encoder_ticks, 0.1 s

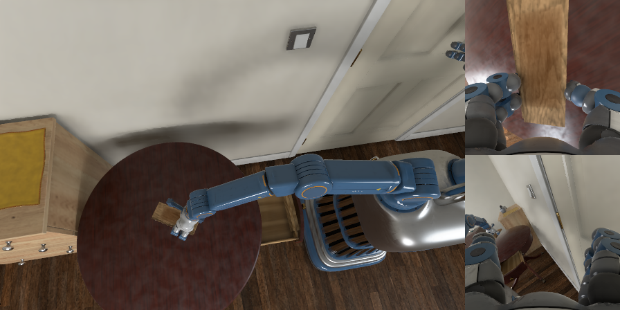R joints 3 7 -19 134 79 73 -32, 392 -112 1184, 39 92 -7, 82 -38 -43, 115, tips 0 -72 116, 15 70 117, -15 70 117. L joints 80 51 -19 44 15 43 57, 54 880 914, -4 39 -92, 85 -46 -23, 50, tips 0 36 109, 15 -34 111, -15 -38 111. Torso joints 199. Camera -98 735 1890, 36 -6 -93, -16 -99 0
2082,2132,1833,3573,2951,2875,1687,115,0,-72,116,15,70,117,-15,70,117,2955,2634,1829,2549,2217,2536,2693,50,0,36,109,15,-34,111,-15,-38,111,199

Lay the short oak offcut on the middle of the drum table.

2076,2125,1829,3571,2948,2875,1696,115,0,-72,116,15,70,117,-15,70,117,2955,2628,1832,2551,2213,2538,2694,35,0,20,102,15,-20,104,-15,-18,100,177
